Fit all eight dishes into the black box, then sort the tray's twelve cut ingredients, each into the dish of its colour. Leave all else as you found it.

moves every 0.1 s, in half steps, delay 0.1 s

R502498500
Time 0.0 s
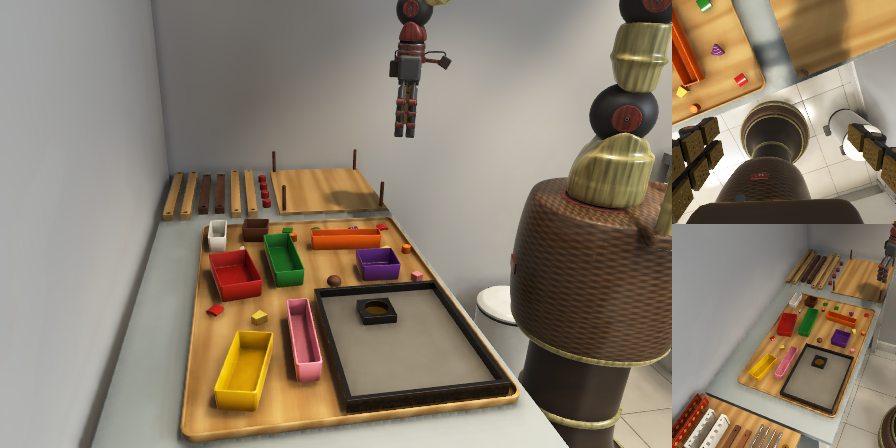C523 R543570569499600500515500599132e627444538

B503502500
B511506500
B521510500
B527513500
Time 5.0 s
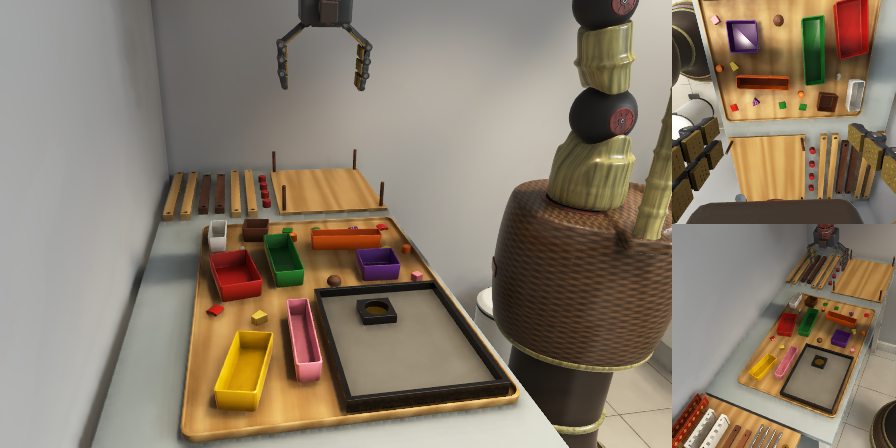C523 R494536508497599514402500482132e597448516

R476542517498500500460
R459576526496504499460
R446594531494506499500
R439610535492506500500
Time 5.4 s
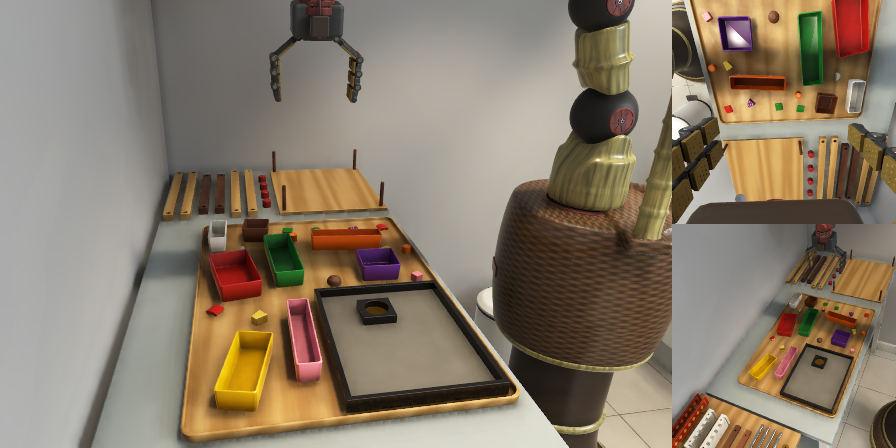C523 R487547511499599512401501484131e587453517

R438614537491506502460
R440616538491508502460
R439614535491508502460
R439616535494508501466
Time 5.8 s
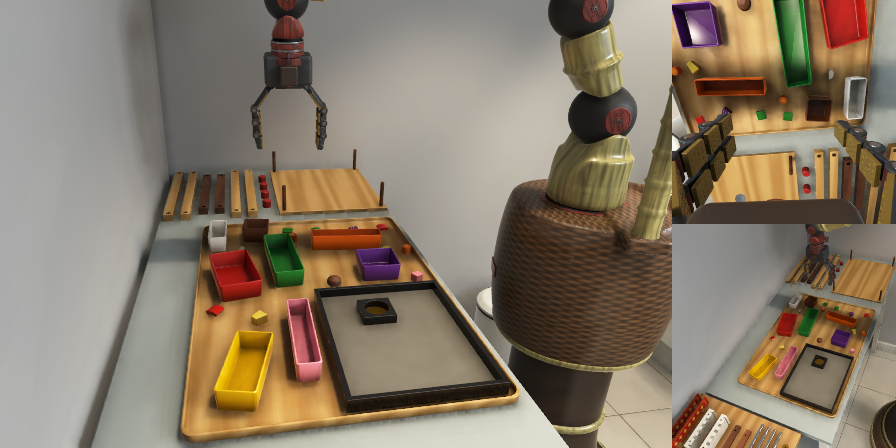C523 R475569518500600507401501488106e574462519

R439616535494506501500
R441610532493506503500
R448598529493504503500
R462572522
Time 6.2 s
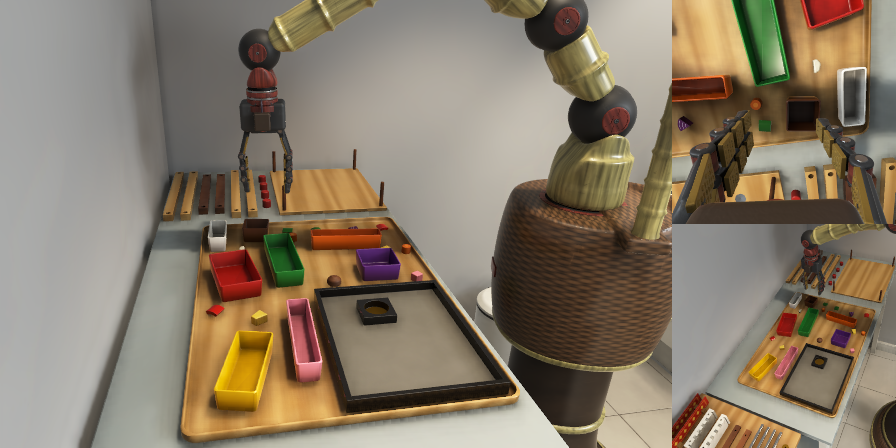C523 R461596525501600501400502493072e554483525

R476546515499502504500
R490518508
hold
hold
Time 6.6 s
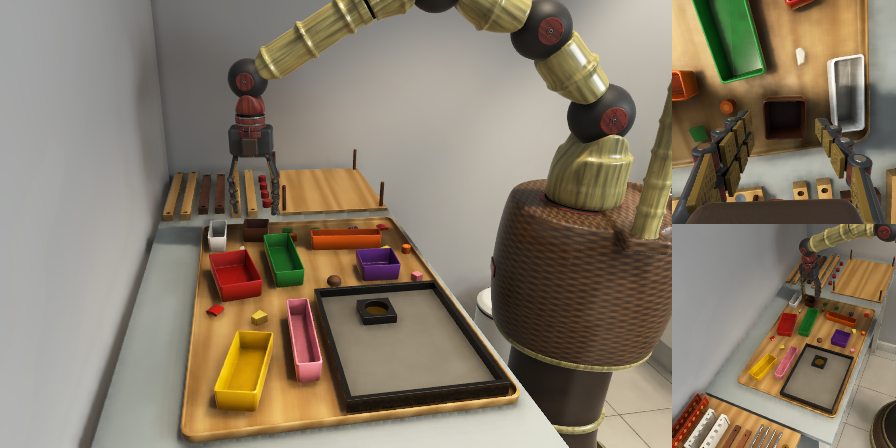C523 R456605528501600500400501494072e550488526

R502496500
R502500502
R499514504500502500500
R498530508500504502500
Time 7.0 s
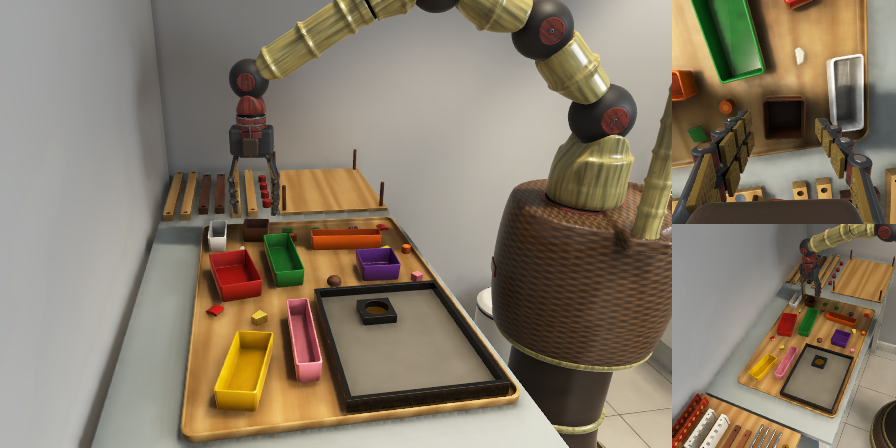C523 R456605528500600500400500494072e550488526

R501538506
R503532503
R504520501
R504510501
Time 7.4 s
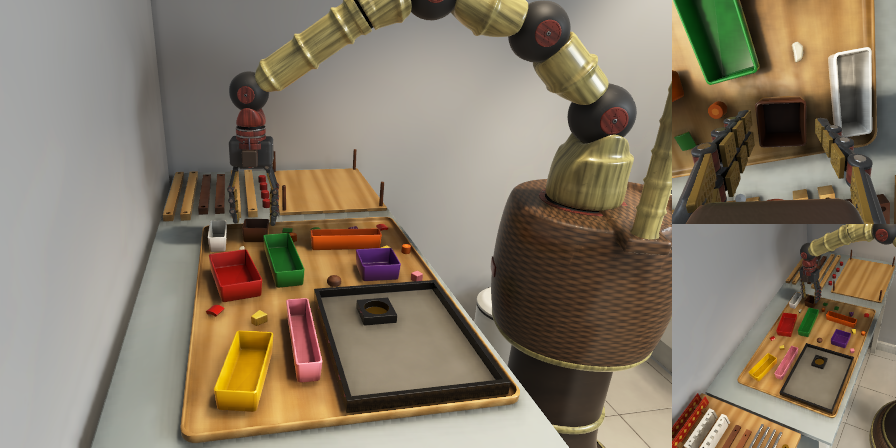C523 R455612529500600500400500496072e548491526

hold
hold
R502496500500500500481
hold
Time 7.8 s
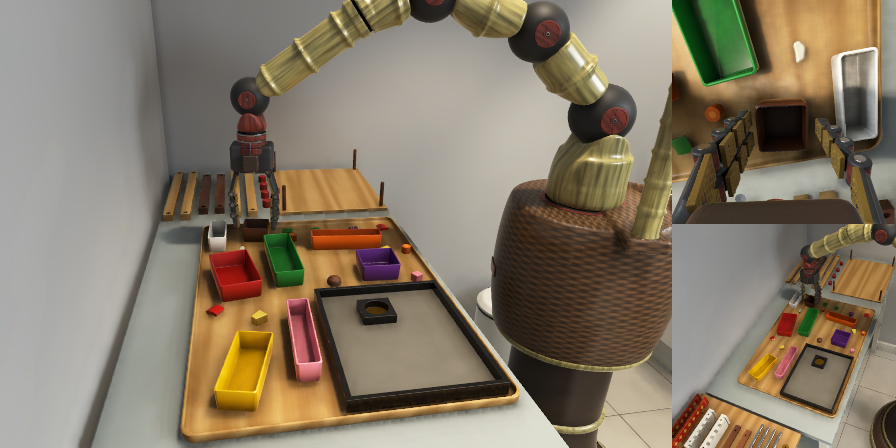C523 R455614529499600500400499496072e548492526

hold
hold
hold
hold
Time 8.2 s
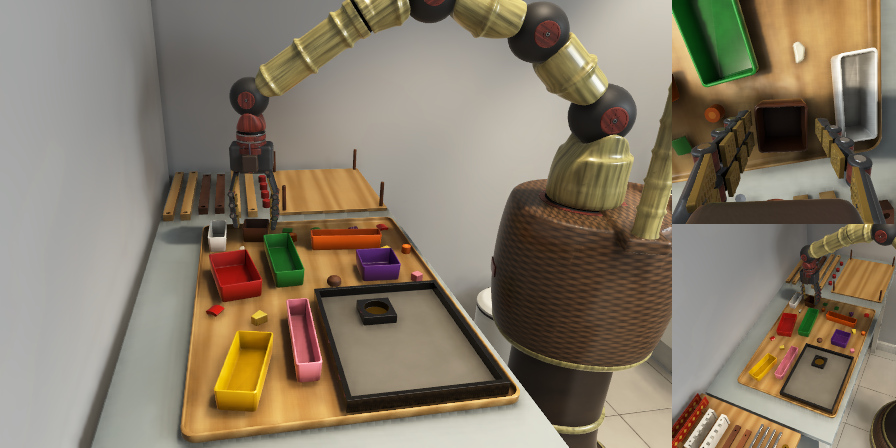C523 R455614528500600500400500496069e548492526

hold
hold
hold
R503496503500500500493
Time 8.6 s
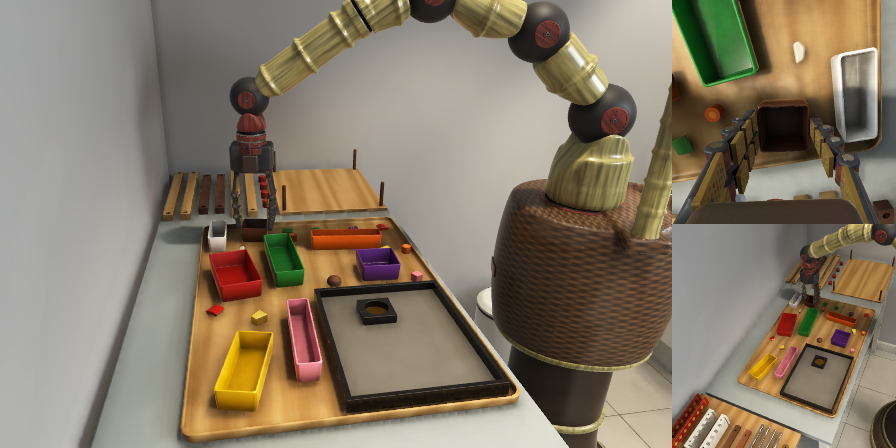C523 R455614528499600500400500496057e548492526

R503496503500500500504
hold
hold
R502496500
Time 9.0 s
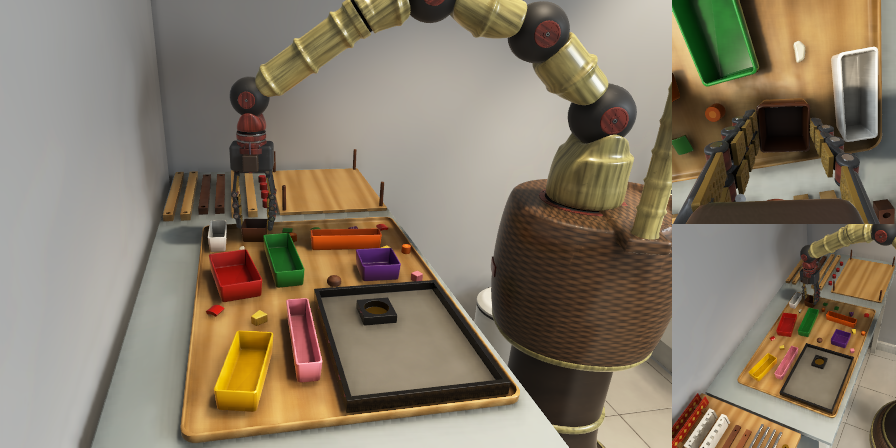C523 R455614529500600500400500496057e548492526

hold
hold
R502482502
R503468503
R502454502
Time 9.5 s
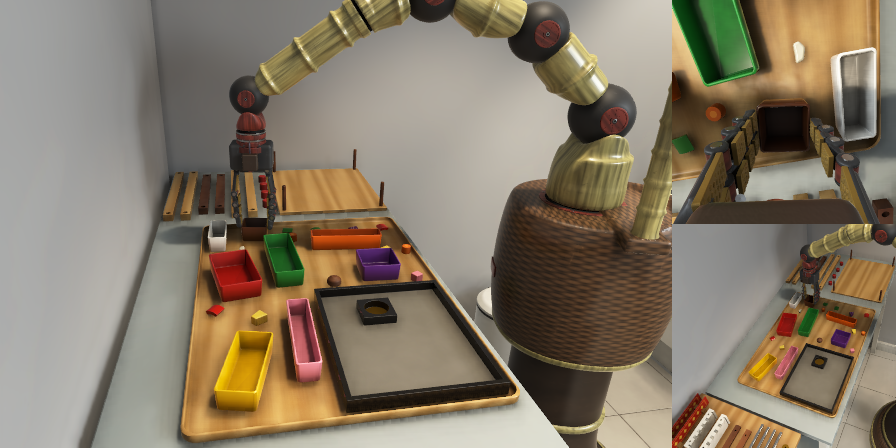C523 R455612529500600500400500496057e548492526

R506450499
R517446488
R531444470
R555450447500498500500
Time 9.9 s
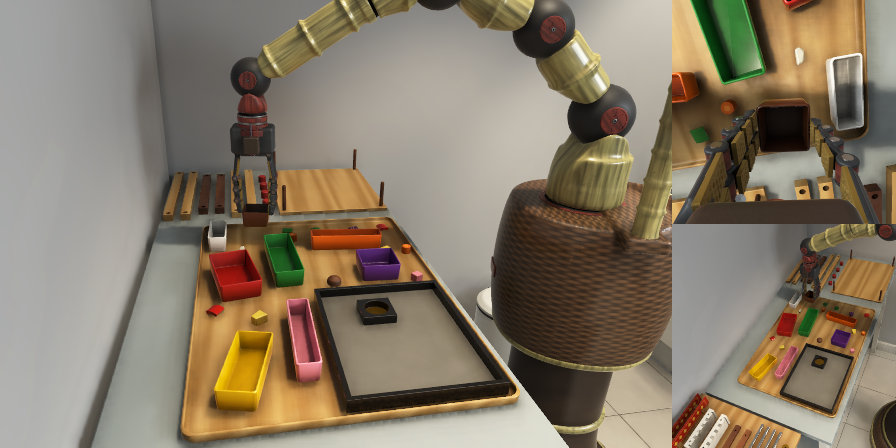C523 R457603527499600500400499496057e551487526

R576458427500496500500
R591470414498494498500
R592478412498494498500
R592488412498494498500
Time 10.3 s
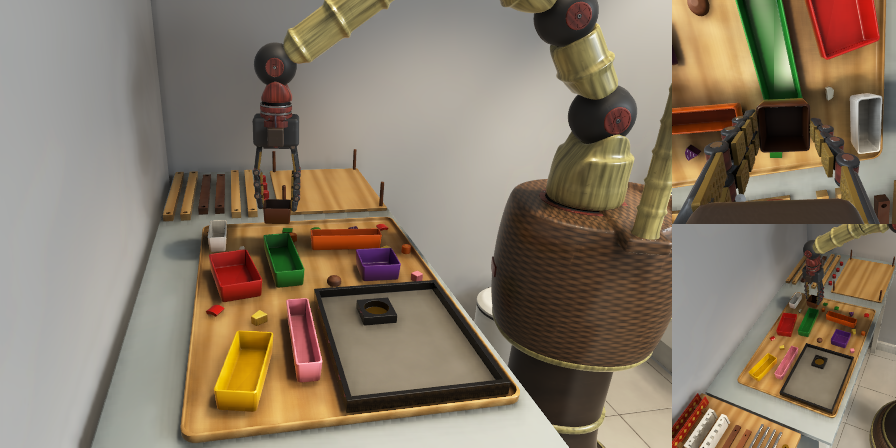C523 R473595511499600500400499493057e563474519

R592492412498494498500
R594494413498494498500
R594496411498494498500
R592498410500494500500
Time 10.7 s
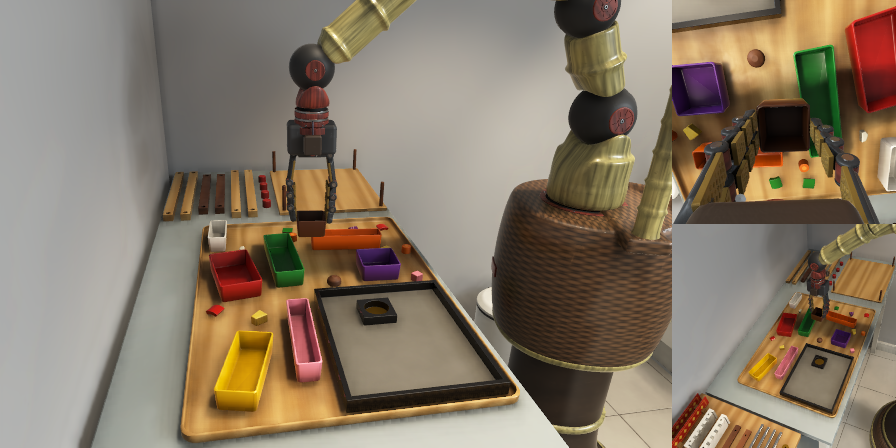C523 R491595493499600500401499489057e575465511

R592500410500494498500
R592502410498494498500
R592504412498494498500
R592508412498494500500
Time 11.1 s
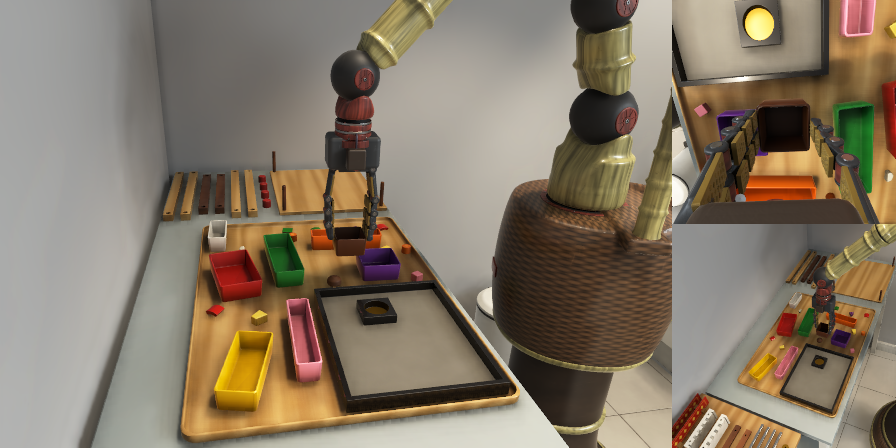C523 R510595473499600501401499485057e585460503

R592510412
R584512419498496498500
R574512429498496498500
R553512448
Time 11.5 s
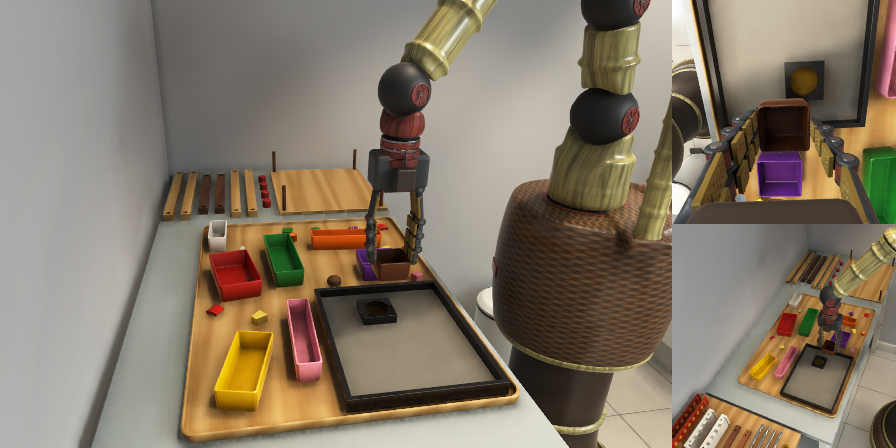C523 R530599454499600501402500481057e595458495

R536508469
R518502486
hold
hold
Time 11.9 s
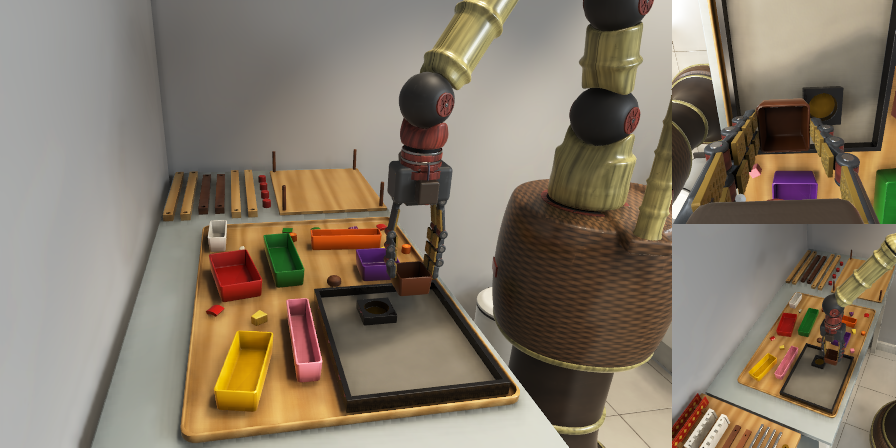C523 R534600449500600500402500481057e596458493

R502498502
hold
R505506497
R506518493
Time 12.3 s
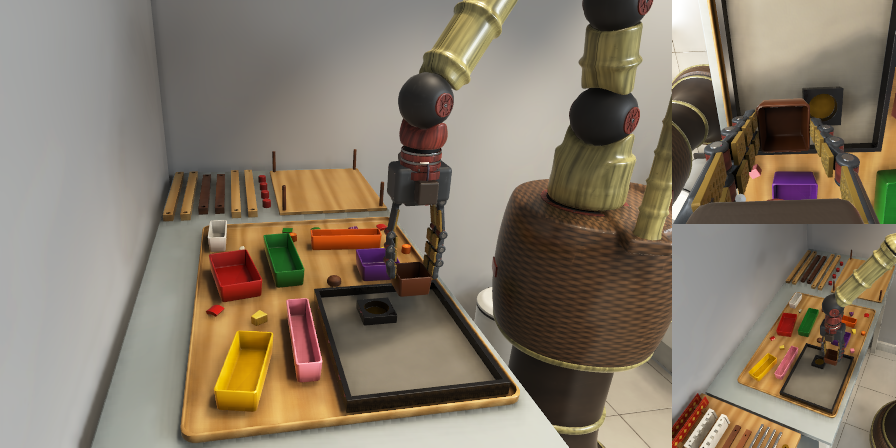C523 R534601449500600500402500481057e596458492

R505532495
R504540501498500502500
R503538503
R503530503
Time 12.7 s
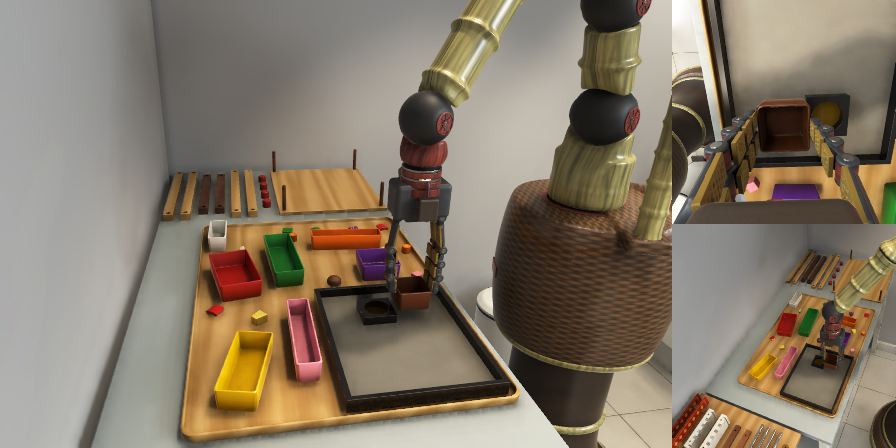C523 R535609448500600499402500481057e593462490

R503520503500500500500
R504512501500500500510
R502502500500500500509
hold
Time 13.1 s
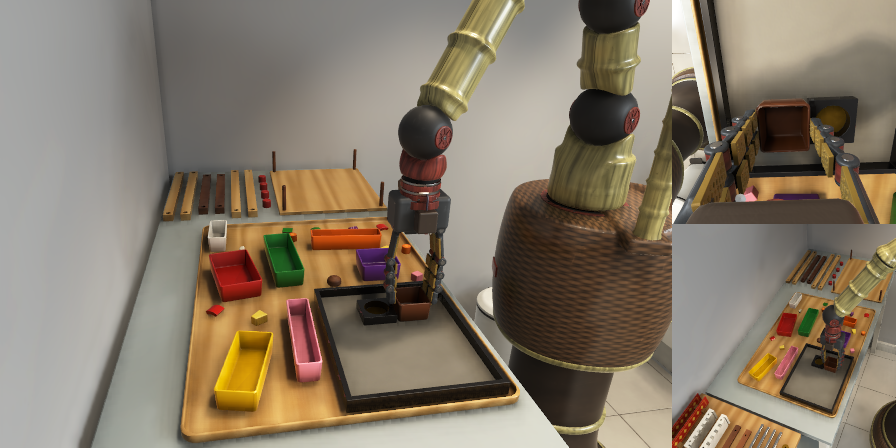C523 R535612448500600500402500481057e591464488

hold
hold
hold
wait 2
R501476504
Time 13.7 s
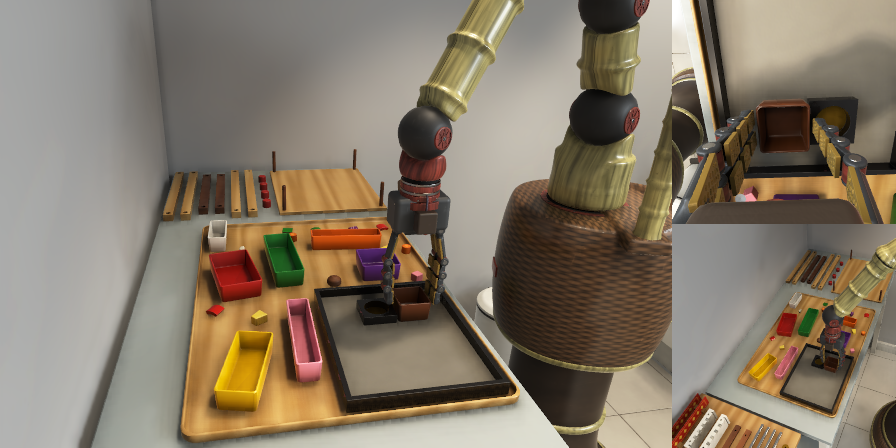C523 R535612448500600500402500481066e591464488

R494458509500500500486
R469450526
R444460547
R415470567
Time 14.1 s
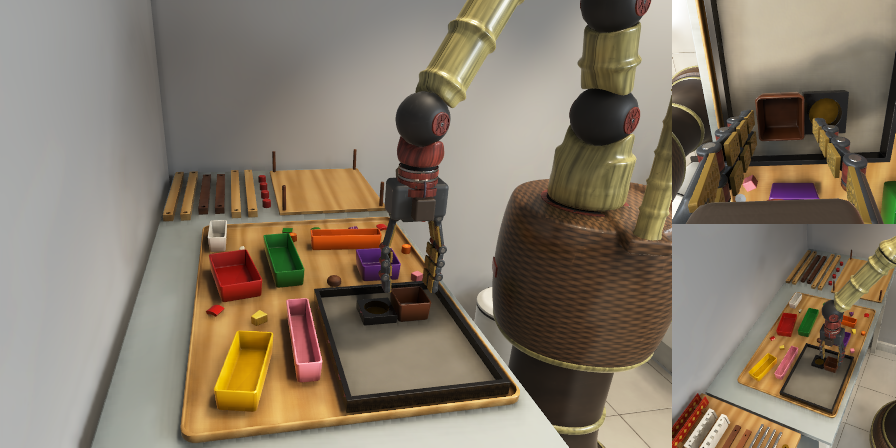C523 R532606450500600499402500481066e593461491

R398480577
R393486584
R394488585502502502500
R394492585
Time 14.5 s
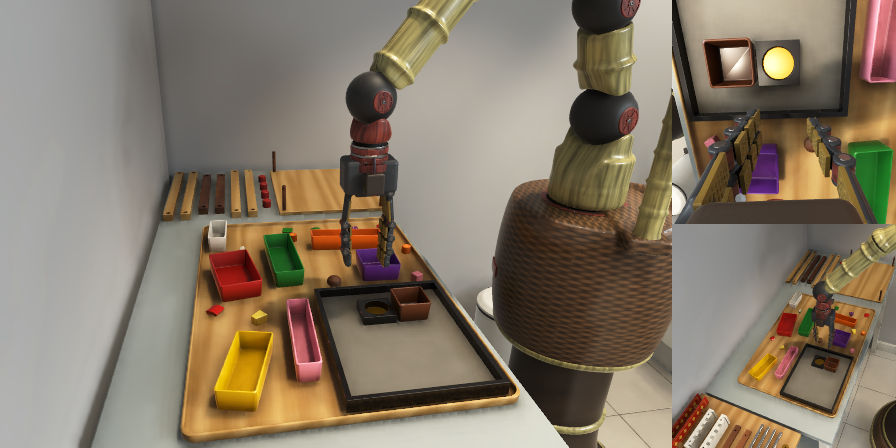C523 R512602465501600499402501481052e584463498

R394494585
R393496584
R393498584
R391500584
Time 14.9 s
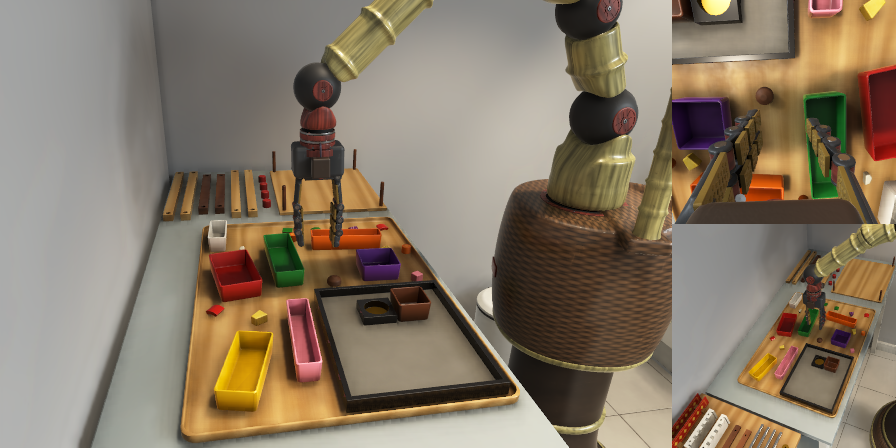C523 R487601485501600499402500482052e568472507

R393502584
R393502584502502502500
R393502584
R393504584
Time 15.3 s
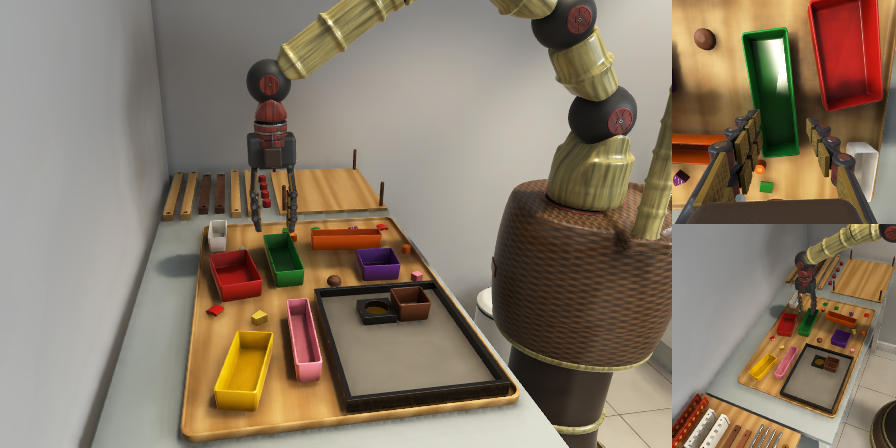C523 R467602500501600500402501482052e558480513

R393506584
R400508578
R412508570
R435506551
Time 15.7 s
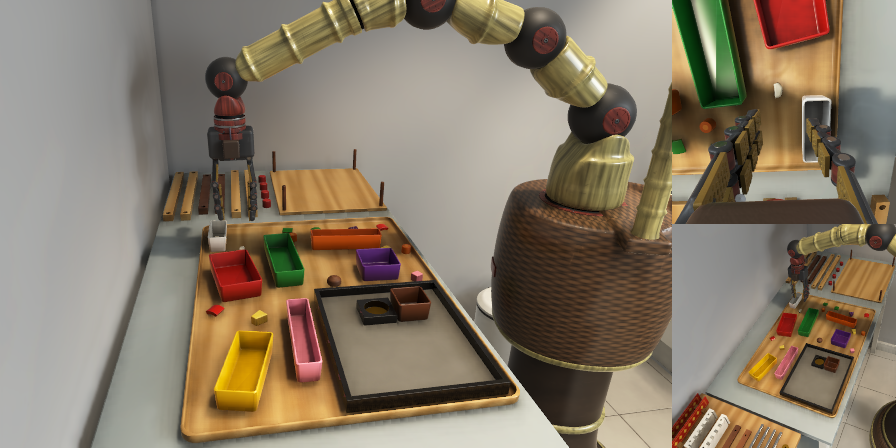C523 R445603517501600500402501483052e544497521

R459504534
R482500514
hold
hold
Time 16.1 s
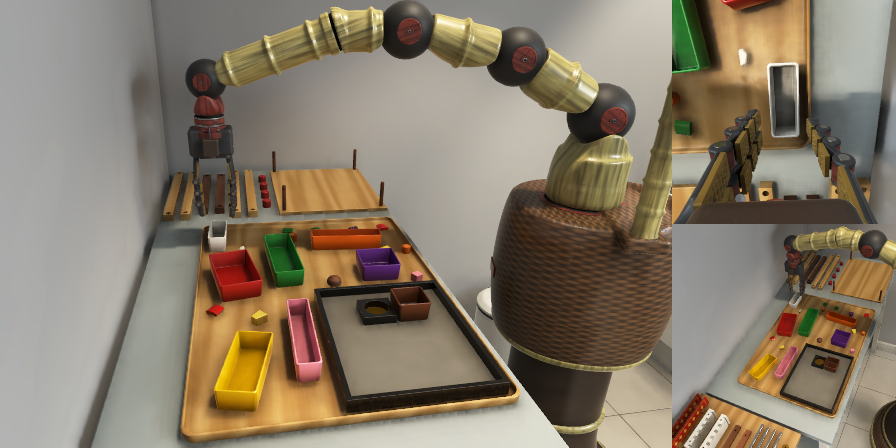C523 R434605525501600500402501483052e537509525

hold
hold
hold
R503514503
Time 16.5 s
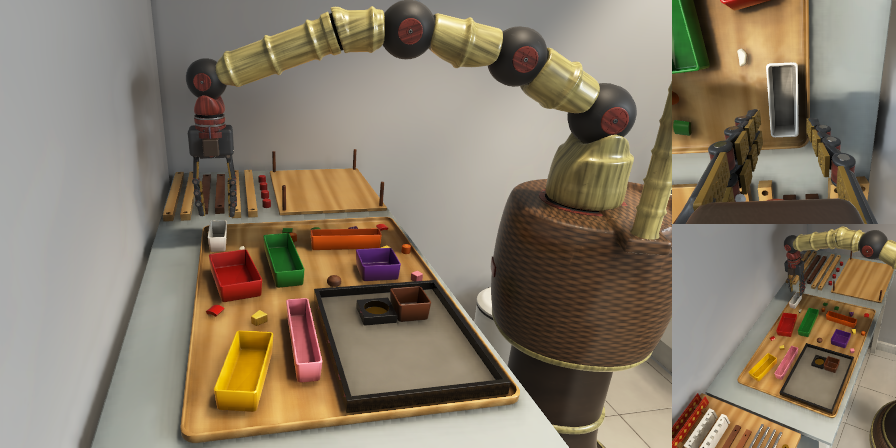C523 R434605525500600500402500483052e537509524

R503530503
R503538503
R502530500
R504518501
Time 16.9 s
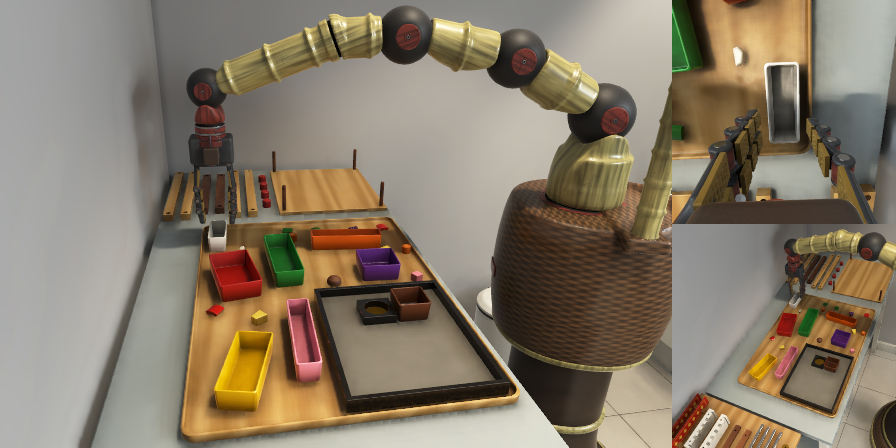C523 R434611525500600500402500483052e536513525

R506508501
R504500501
hold
R504496501500500500480
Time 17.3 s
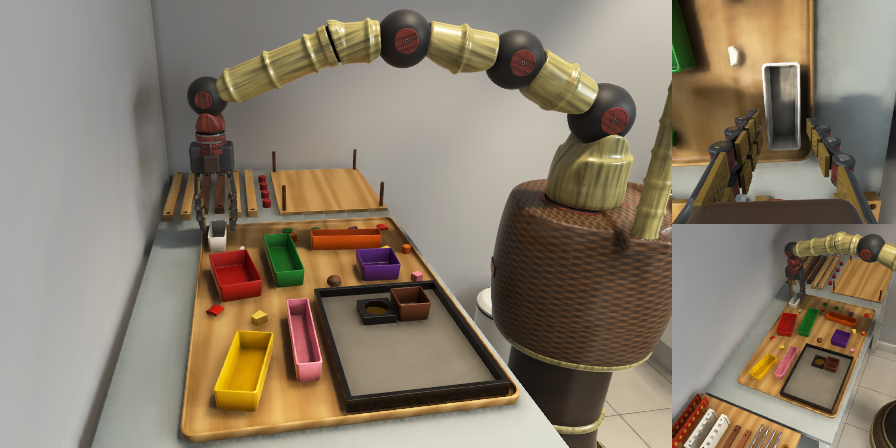C523 R434614525500600500402500483052e536514524

R503496503
hold
hold
R504496501
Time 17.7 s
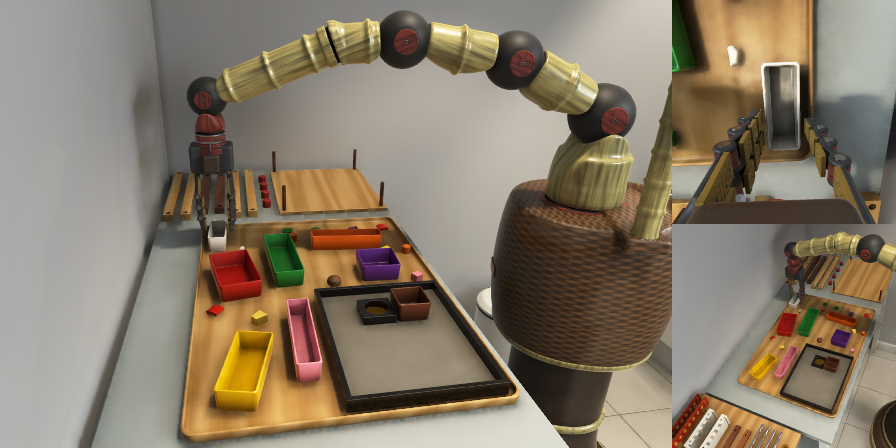C523 R434614525500600500402500483043e536514525

hold
hold
hold
R504496501500500502493
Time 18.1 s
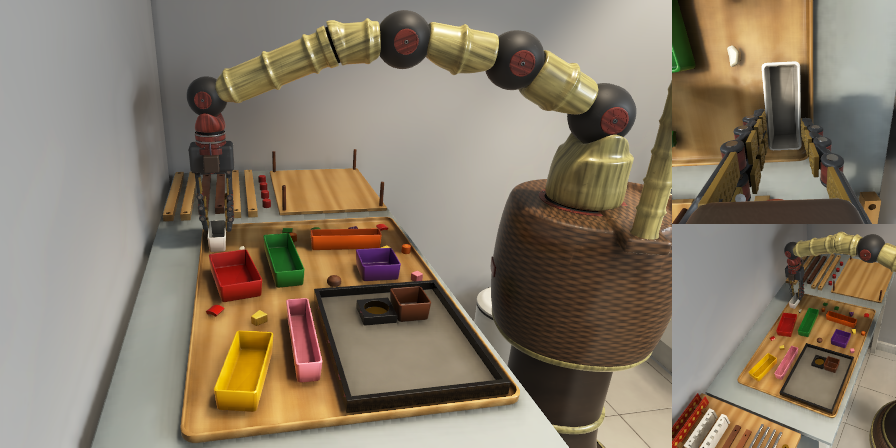C523 R434614525500600500402500483037e536514524

R504496501500500502504
hold
hold
hold
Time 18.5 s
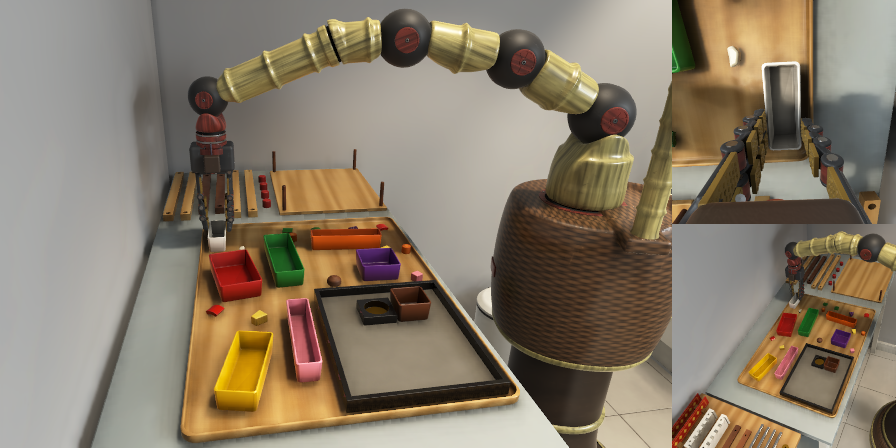C523 R434614525499600500402499483037e536513524

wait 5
R506496501
hold
hold
hold
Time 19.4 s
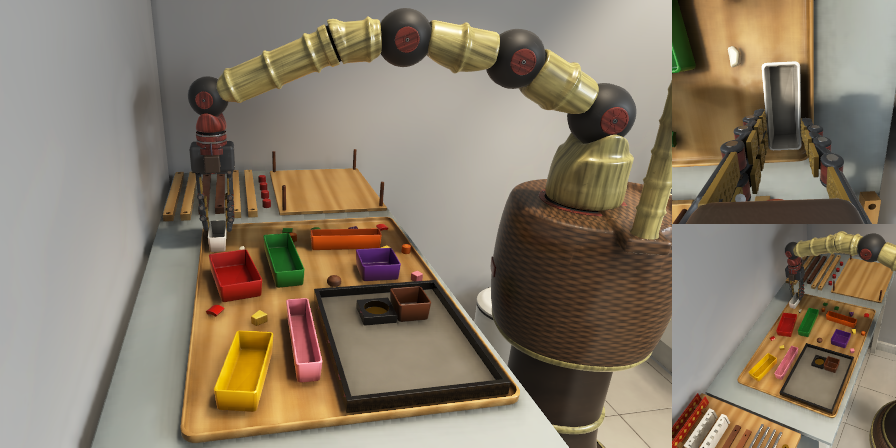C523 R434614525499600500402499483037e536513524

R503482503
R503468503
R503452503
R508448500
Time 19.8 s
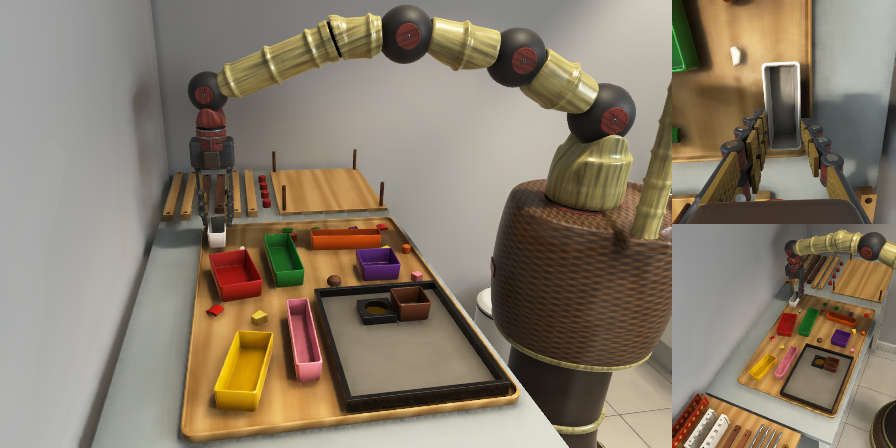C523 R434609525499600500402499483037e537510525

R523446491
R542446477
R573452459
R598460447
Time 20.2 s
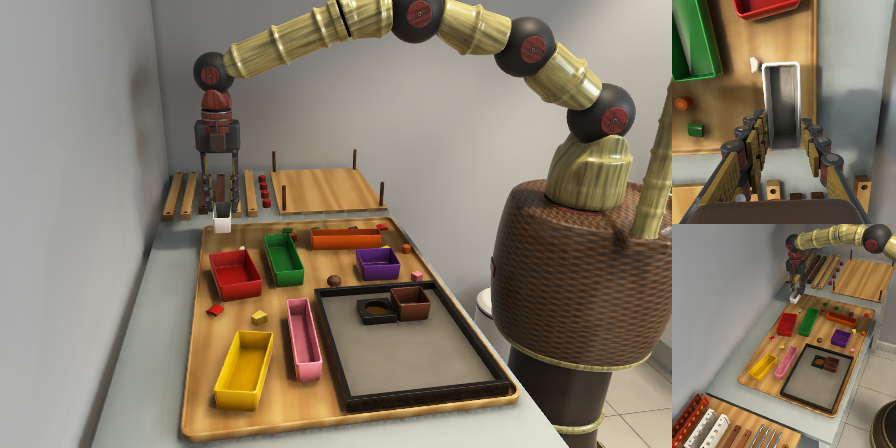C523 R440600522499600500402499483037e541502523

R612470440
R615478438
R613486438
R613490438499498496500
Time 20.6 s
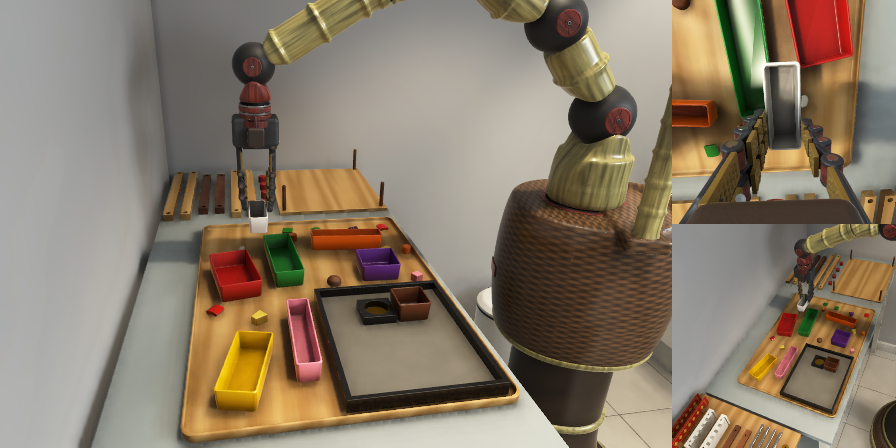C523 R462595509498600501402498483037e556481518

R615494438
R615496438
R615496436
R615496436
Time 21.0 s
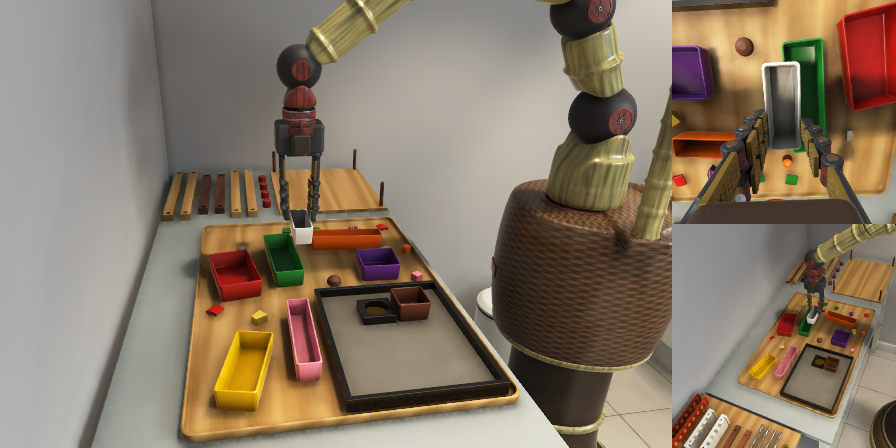C523 R486595496499600500402499482037e571468512

R615500436
R615502438
R613504438
R615506436
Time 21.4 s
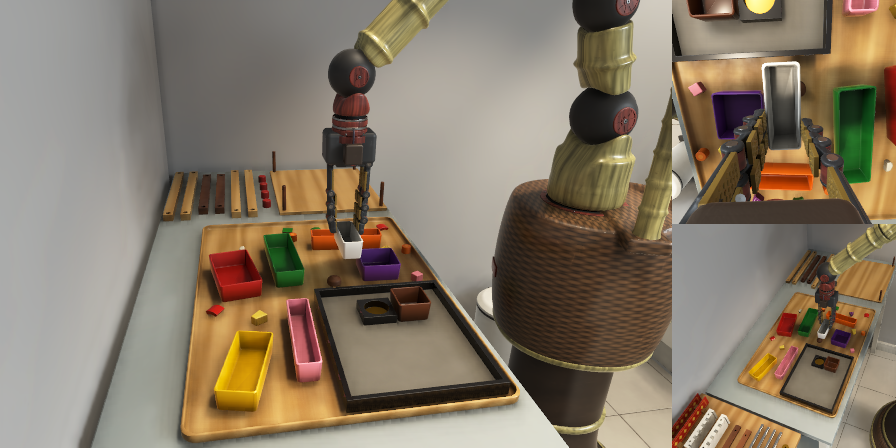C523 R512596481499600500402499482037e589459506

R613506436
R613508438
R604510442
R592512449498498498500
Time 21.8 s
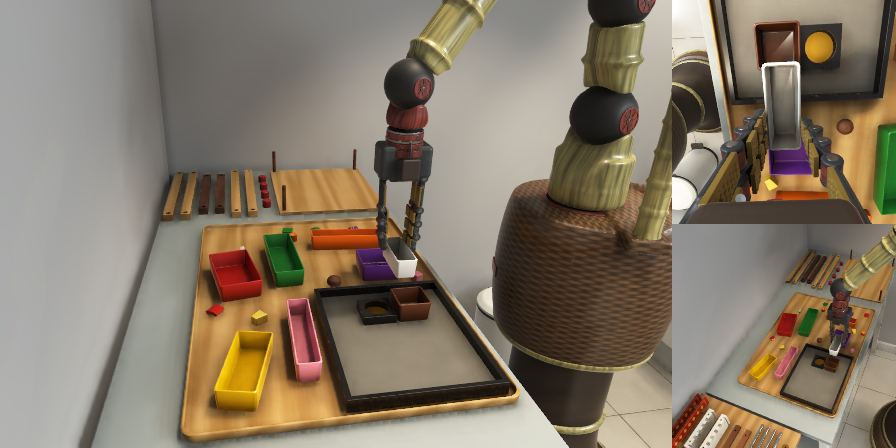C523 R535598468499600501402499482037e601455502

R566510462
R543508475
R521504488
hold
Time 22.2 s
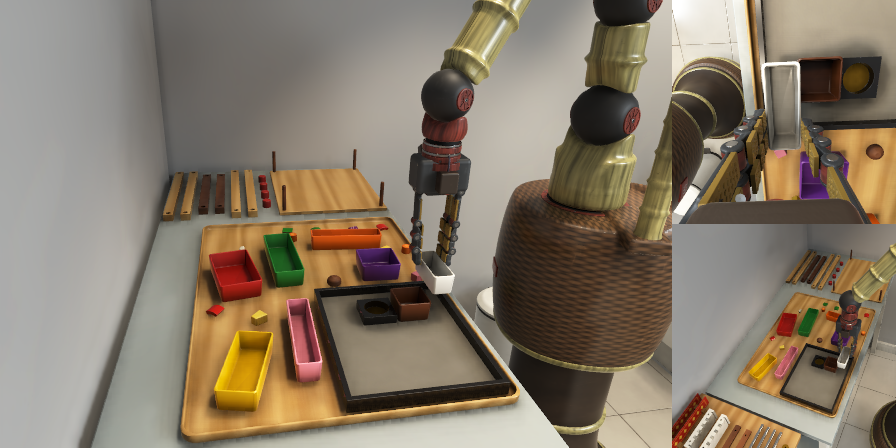C523 R545601461500600500402500481037e604454500

hold
hold
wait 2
R500496500
hold
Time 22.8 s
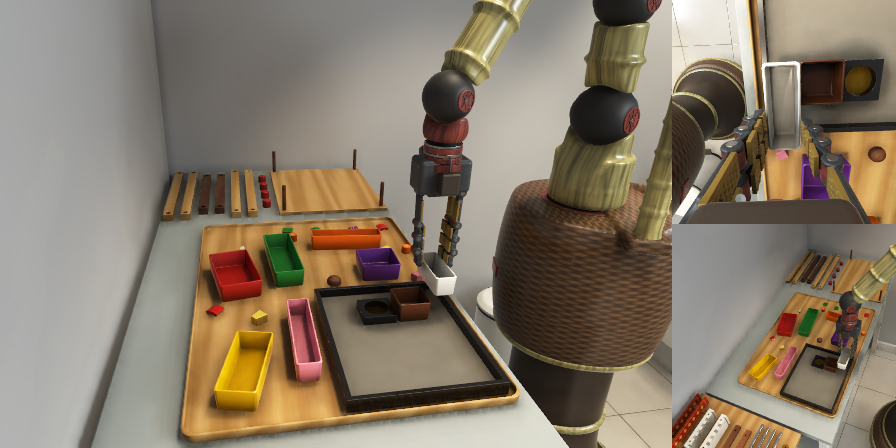C523 R545601461500600500402500481037e604454500

hold
hold
R503504503
R503514503
R502528502
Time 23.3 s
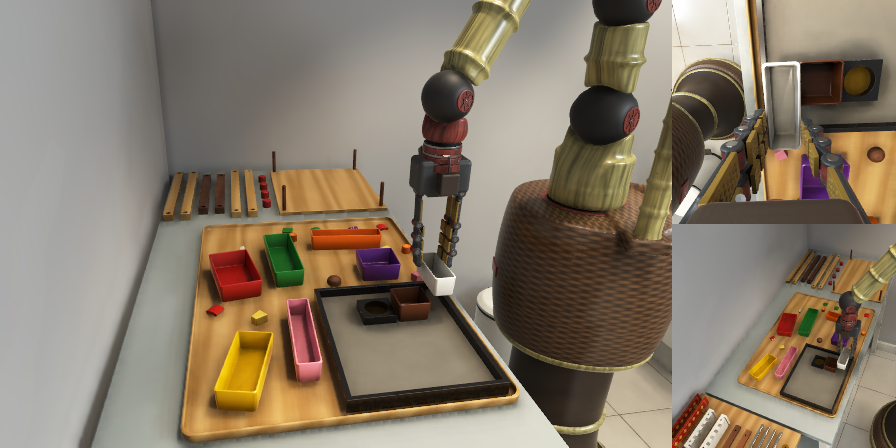C523 R545601461500600500402500481037e604454500

R502536502
R502538502
R503532503
R504520501
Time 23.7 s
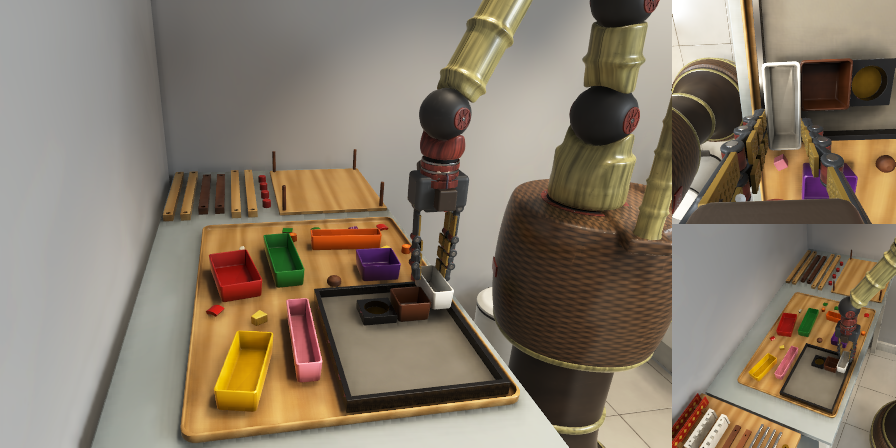C523 R545609461501600500402501481037e600458497

R504510501500502502510
R503504503500502502509
hold
hold
